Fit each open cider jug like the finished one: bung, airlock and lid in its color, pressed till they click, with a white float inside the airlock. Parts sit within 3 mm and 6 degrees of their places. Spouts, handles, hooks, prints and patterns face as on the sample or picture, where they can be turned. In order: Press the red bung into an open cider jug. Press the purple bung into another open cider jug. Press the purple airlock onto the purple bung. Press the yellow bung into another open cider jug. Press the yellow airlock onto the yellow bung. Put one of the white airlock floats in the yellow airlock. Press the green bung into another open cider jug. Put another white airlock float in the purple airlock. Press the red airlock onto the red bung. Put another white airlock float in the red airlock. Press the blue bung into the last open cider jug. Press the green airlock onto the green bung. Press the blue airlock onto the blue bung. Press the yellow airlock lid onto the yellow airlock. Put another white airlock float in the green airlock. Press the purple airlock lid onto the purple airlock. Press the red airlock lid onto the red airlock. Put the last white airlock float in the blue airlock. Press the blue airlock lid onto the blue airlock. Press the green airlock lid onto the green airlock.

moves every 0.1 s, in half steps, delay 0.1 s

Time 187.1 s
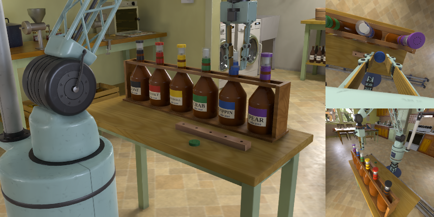C519 R574570599500600500578500438044e502424529

R509420570
R511438579500498500500
R511458582
R510486575503498500500
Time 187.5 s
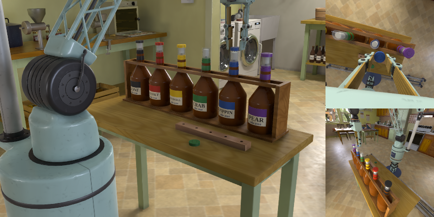C519 R576554614500600499579499439044e501425533

R507506559503498500500
R505518537
R503518519
R501510507
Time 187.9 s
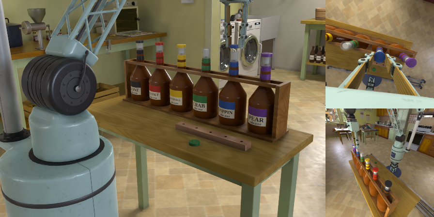C519 R577555624500600499580500440044e503431541

R501502502
hold
hold
hold
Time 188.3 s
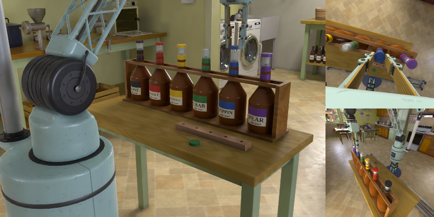C519 R577556625500600500580500440044e503431541

R500508500
R500516500
R500522500
R500522500
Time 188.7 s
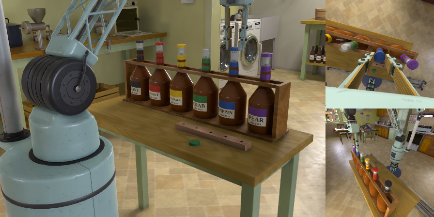C519 R577557625500600500580500440044e504432541

R500526500
R500530500
R500536500
R501546502
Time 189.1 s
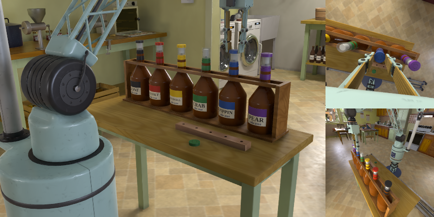C519 R577560625500600501580500440044e504432542

R501548502
hold
hold
R500526500
R500506500498500501514
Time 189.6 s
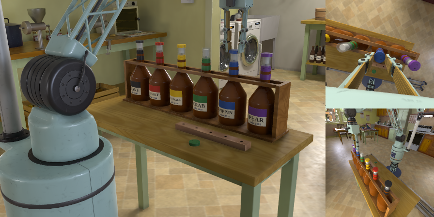C519 R577560625500600500580500440044e504433542

R500502500
hold
hold
R499496498
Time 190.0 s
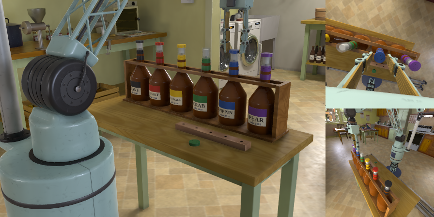C519 R577560625499600500580500440058e504433542

R496488495
R489482486
R469488466502496499500
R450502446502492499500
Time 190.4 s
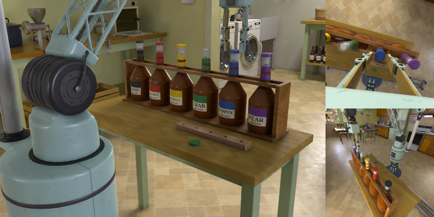C519 R576558623500600500580500440058e503431541

R438524432500488500500
R437548430498486501500
R440568433498486501500
R442572436498484501500
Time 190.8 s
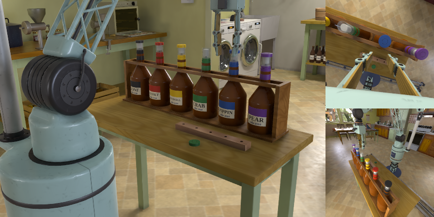C519 R564563611501600501584500446058e495422532

R446578441497484503500
R450582443497484503500
R451586447498482501500
R451588447498482501500
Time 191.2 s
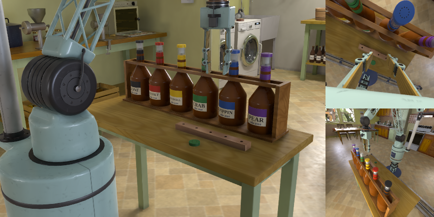C519 R553579598501600501590500456058e493419529

R455590452498482501500
R458592452498484501500
R459592454498484501500
R459594456498484501500
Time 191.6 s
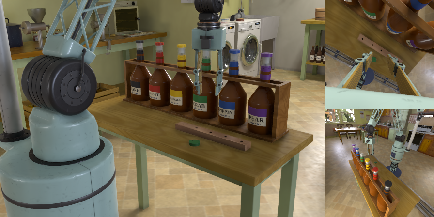C519 R543598588501600501595500468058e495421532

R460596458498484501500
R463596458500484500500
R465590461500486500500
R469584466500488500500
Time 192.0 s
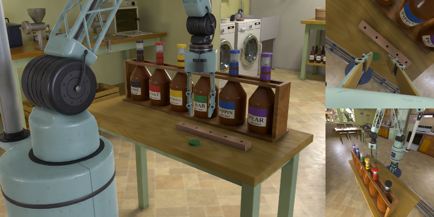C519 R535618579500600500598500480058e500428539

R475572474498490501500
R482556481498492501500
R488538489
R494524492
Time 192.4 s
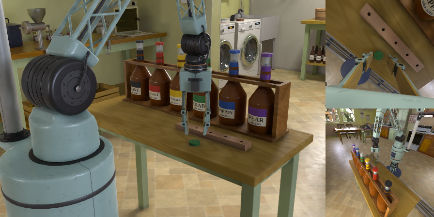C519 R530634573500600500599500487058e507436546

R499510498
hold
hold
hold
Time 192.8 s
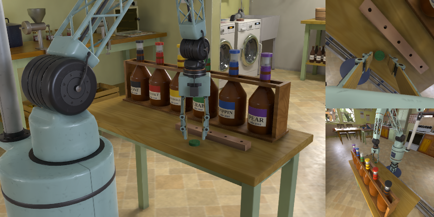C519 R529637572500600500599500488058e508439548

hold
R499516498
R499530498
R500534500
R500522500
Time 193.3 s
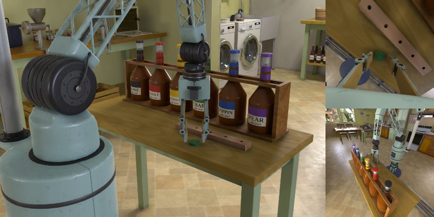C519 R529641572500600500599500488058e510441550

hold
R500504500
hold
R500500500500500500460
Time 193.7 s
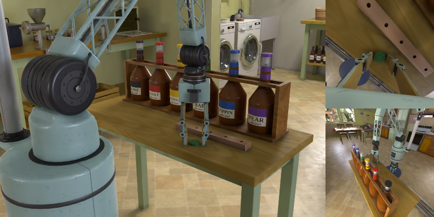C519 R529643572500600500599500488058e511443552

R500500500500500500460
R500500500500500500460
R500500500500500500460
R500500500500500500460
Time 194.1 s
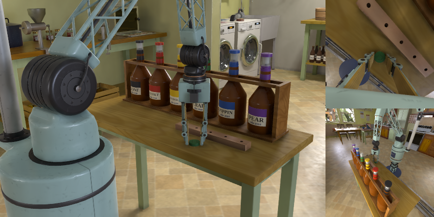C519 R529643572500600500599500488044e511443552

R500500500500500500490
R500500500500500500490
R500500500500500500490
R500494503
R501482504
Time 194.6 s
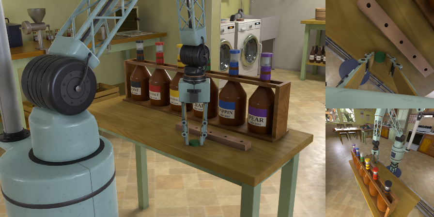C519 R529643572500600500599500488043e511443551

R503456513
R506430523500504500500
R509410536500508500500
R511402545500510500500
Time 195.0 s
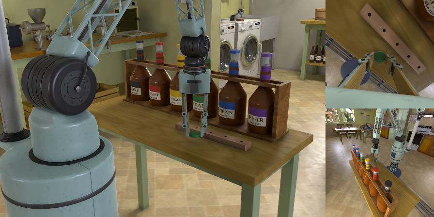C519 R530632576500600500599500486043e506437548

R512398549500512500500
R513398554500512500500
R516398557500512500500
R517402561500512503500
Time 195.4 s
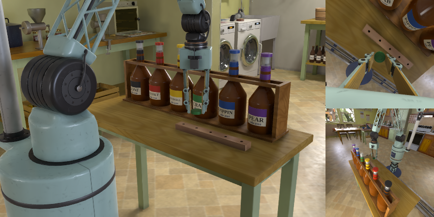C519 R532611586501600500597499478043e495426539

R517402564501514502500
R518406566501514502500
R518408568500514500500
R519410573500514500500
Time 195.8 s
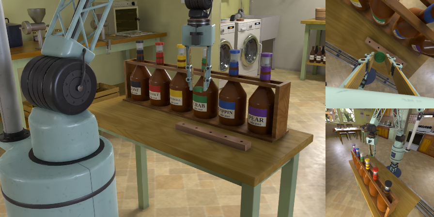C519 R536591599500600500595500468043e488420535

R520414577500514500500
R521416579503514500500
R522420580503514500500
R522422583503514500500
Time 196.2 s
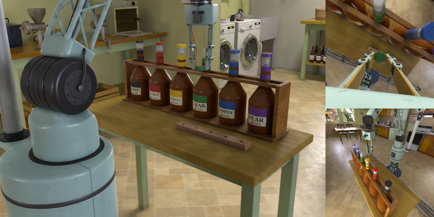C519 R540573615500600499591500459043e485419535

R523428587500512500500
R524432592502512499500
R525442596502512499500
R524454595503512500500
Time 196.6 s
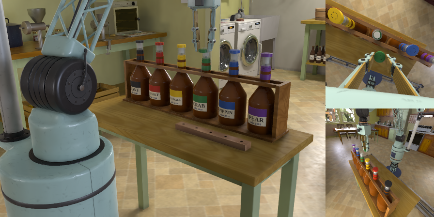C519 R545557632500600499587500451043e486423541

R524476589503510500500
R520498572
R514514548503504497500
R506522526
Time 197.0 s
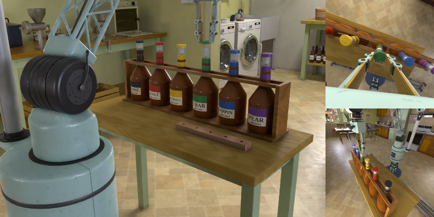C519 R549553649499600499584500446043e490432553

R503518510
hold
hold
hold
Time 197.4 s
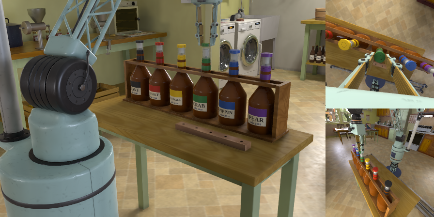C519 R550555651500600500584500445043e491434555

hold
hold
R498508501
R498516501
R500524500
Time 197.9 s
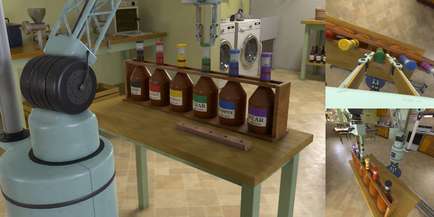C519 R549556651500600500584500445043e491434555

R500524500
R500526500
R500528500
R500538500
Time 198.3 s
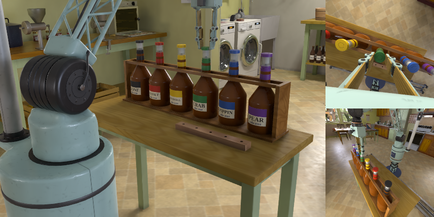C519 R549560651500600500584500445043e491435556

R500546500
R500546500498500501500
R500548500
hold
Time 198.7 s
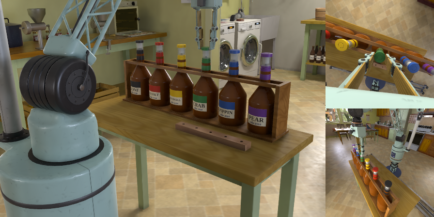C519 R549560651500600501584500445043e491435556

hold
R500524500
R500506500498500501514
R499502498
hold
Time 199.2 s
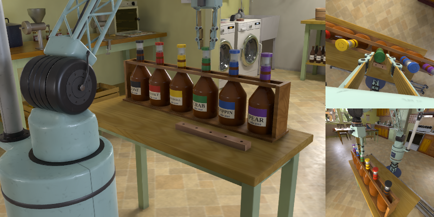C519 R549560651500600500584500445043e491436556

R500500500
hold
hold
R500498500
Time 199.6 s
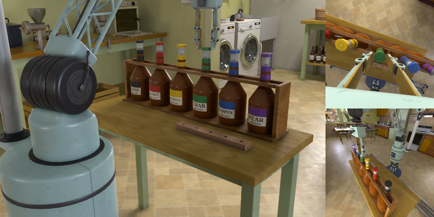C519 R549560651500600500584500445058e491435556

R499490498
R497478497
R491456492
R484438484500500500522
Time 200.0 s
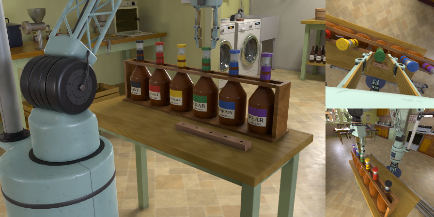C519 R549558650500600500584500445058e491435555

R473420473
R466416466
R465420464
R469430466
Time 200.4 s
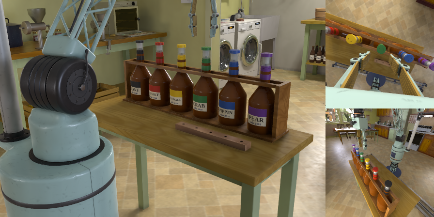C519 R544543646500600501584500445080e485427547

R474448472
R478460477
R484472484
R491484489
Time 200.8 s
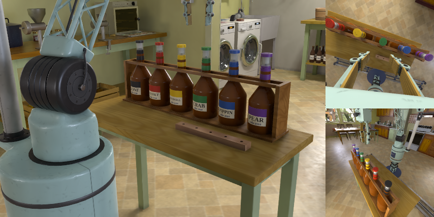C519 R538531639501600501584500445080e480420539

hold
hold
R500500500
hold
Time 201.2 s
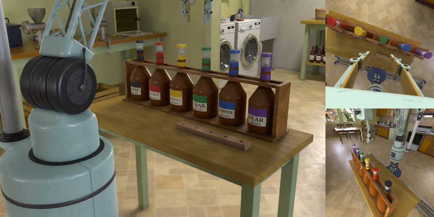C519 R537529638500600500584500445080e479419538

hold
hold
hold
hold
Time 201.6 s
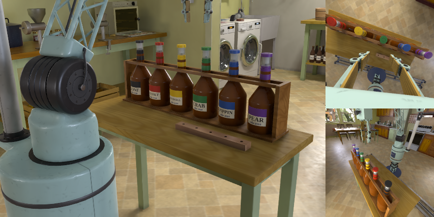C519 R537529638500600500584500445080e479419538

hold
hold
hold
hold
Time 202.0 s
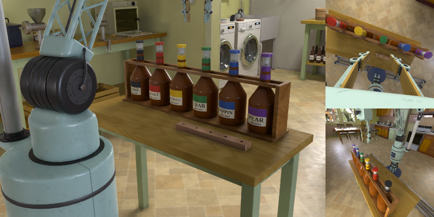C519 R537529638500600500584500445080e479419538

done
